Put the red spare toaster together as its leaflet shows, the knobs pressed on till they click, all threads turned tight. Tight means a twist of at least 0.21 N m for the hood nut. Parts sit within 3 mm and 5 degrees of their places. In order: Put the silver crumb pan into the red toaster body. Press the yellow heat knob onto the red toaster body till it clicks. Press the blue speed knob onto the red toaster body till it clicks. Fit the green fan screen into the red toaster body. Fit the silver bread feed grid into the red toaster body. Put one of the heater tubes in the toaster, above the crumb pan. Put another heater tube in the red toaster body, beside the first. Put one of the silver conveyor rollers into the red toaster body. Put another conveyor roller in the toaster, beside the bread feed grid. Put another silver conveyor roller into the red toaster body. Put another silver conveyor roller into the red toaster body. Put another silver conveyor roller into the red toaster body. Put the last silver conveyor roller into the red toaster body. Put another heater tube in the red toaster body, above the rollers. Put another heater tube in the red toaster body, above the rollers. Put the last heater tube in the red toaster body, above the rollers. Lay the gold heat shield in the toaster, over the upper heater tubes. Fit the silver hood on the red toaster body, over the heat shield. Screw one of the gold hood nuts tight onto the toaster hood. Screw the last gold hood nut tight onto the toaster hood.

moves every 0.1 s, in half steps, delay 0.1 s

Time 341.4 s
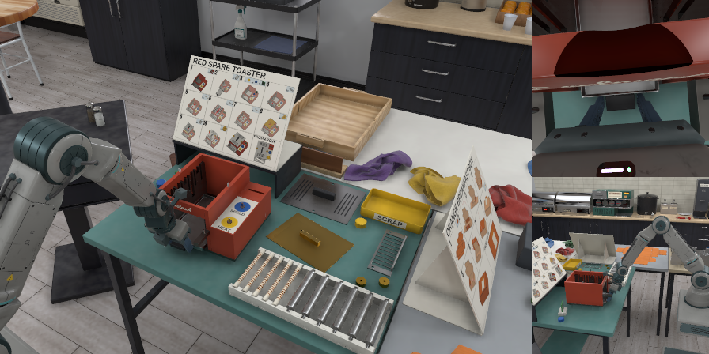C536 R441729479518591537590500457058e410605408

R508500514
hold
hold
hold
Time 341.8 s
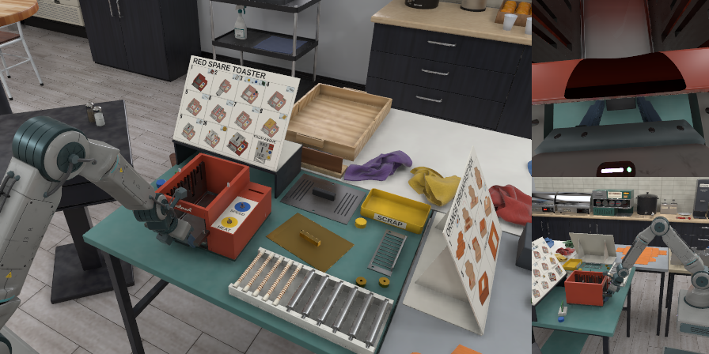C536 R443729481520588543590500457058e409605409

R501500502
R503500505
R505500509
R505500509
R500500500500500500500
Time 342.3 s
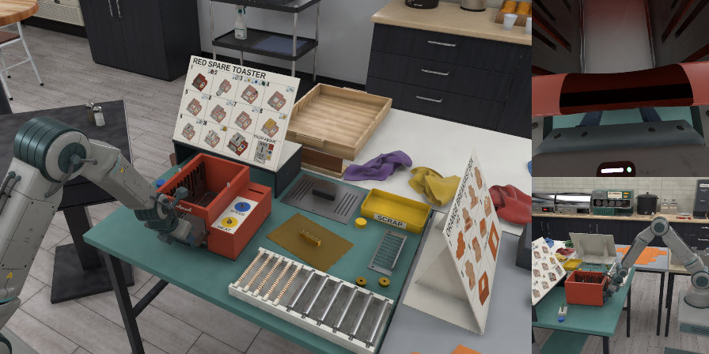C536 R443729482520589542590500457058e409606409

R500498500
hold
hold
hold
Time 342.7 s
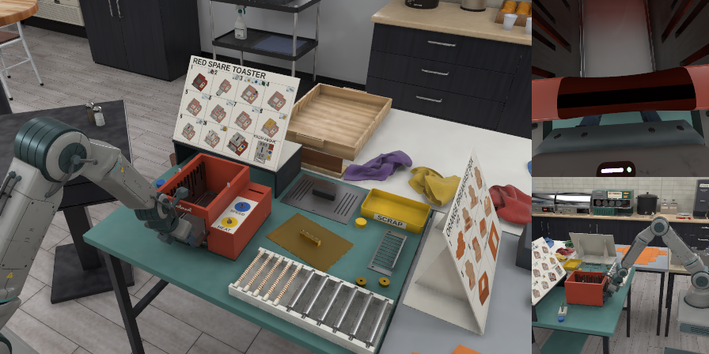C536 R443729482520589542590500457058e409606409

hold
R494490490
R486478476497500502500
R477452456489500504500
R474432446483500507500
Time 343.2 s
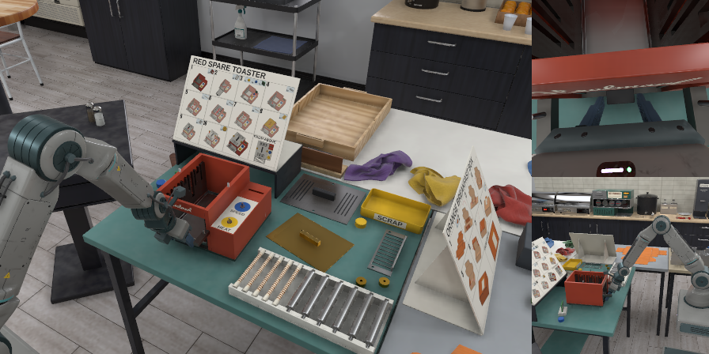C536 R440724477519590539590500457058e408601404

R476410449476500511500
R480402461471500514500
R478408478471500514500
R472426491475496512500
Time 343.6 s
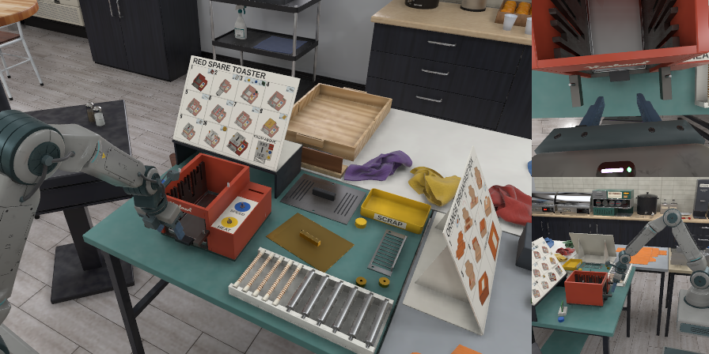C536 R436706469511597523590500457058e406593391

R470446503482484508500
R470460508491472505494
R466468513495464503500
R459470517496460500500
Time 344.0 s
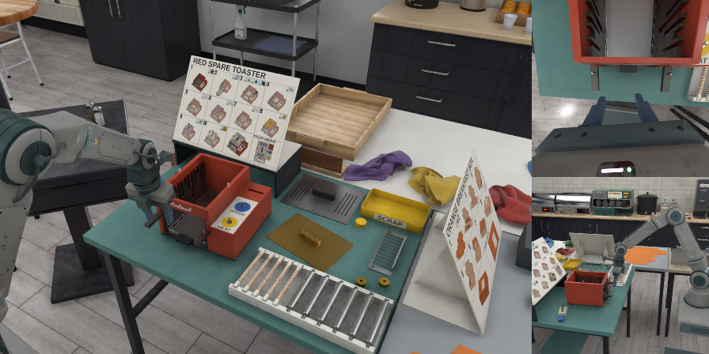C536 R430696470505599516596500472052e405592389

R455472521496458500500
R455474521496458500500
R455474521496458500500
R453476522496460500500
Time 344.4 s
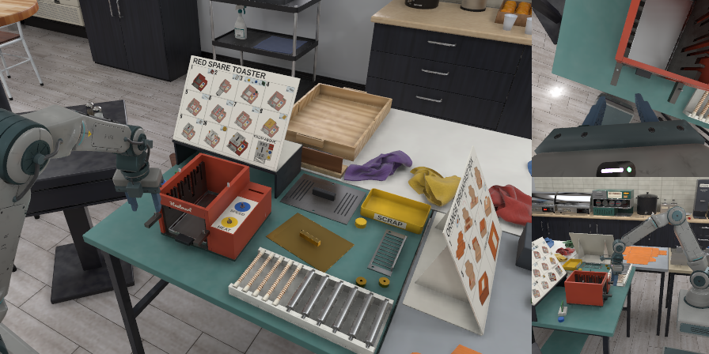C536 R420691475501599513600499502052e404592389

R451474523496460500500
R451474523496460500500
R453476522497460499500
R456476520497462499500
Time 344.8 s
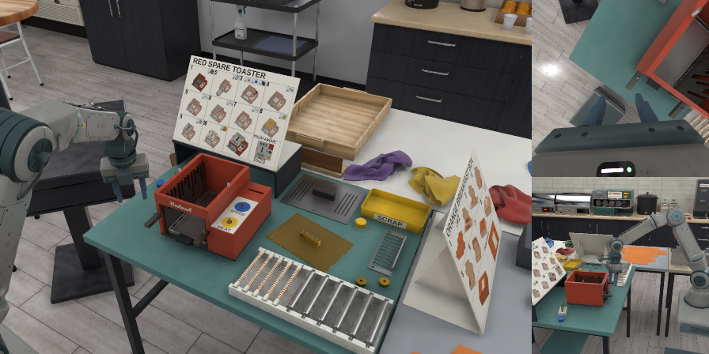C536 R411686479498599510596499529052e404593392

R465480515497468499500
R476486511497478499500
R487494505
R497498502500496500500
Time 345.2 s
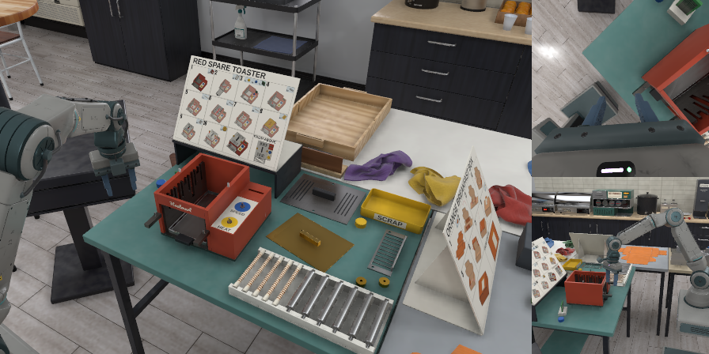C536 R405683482497600508589499545052e403594394

hold
hold
B501500499
B507500491
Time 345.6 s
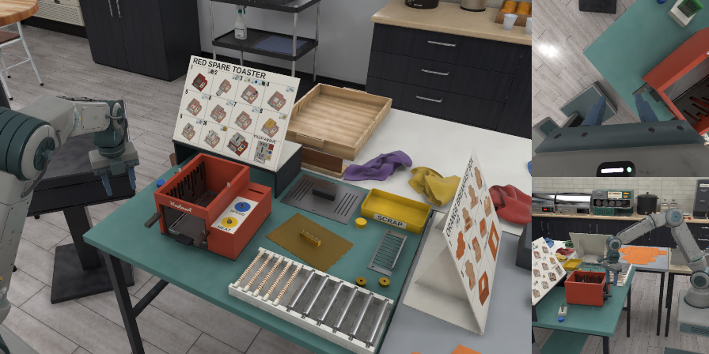C536 R405683482497600508589499546052e403594394

B517500476
B530499457
R505502501 B541498441
B549497432
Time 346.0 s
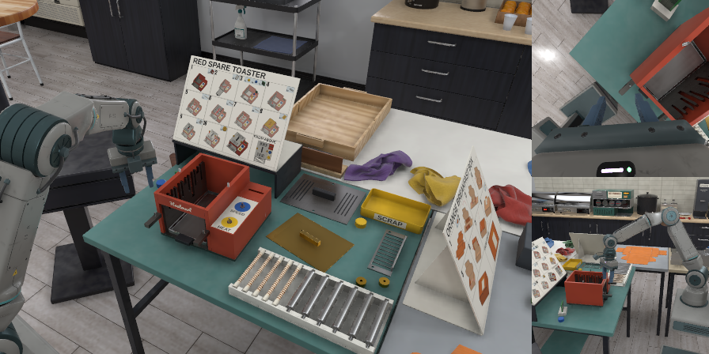C536 R425683485498600509593499536052e415594398

R504500500 B552497428
R502500499500502500500 B551497430
B546497435
B539498446
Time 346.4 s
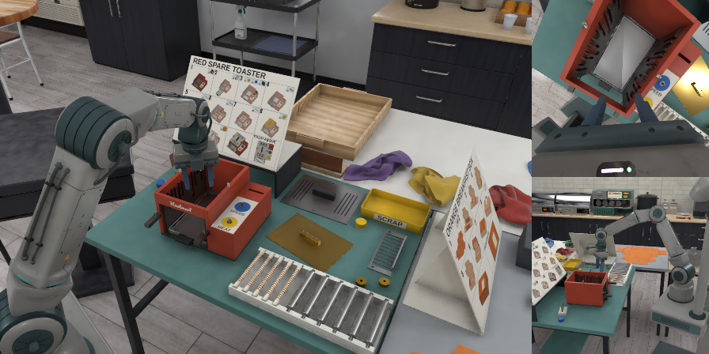C536 R466683486499600509599499516052e438594403

B528499462
R497498499 B515499481
R496498500
R494498501500498500500 B500500500
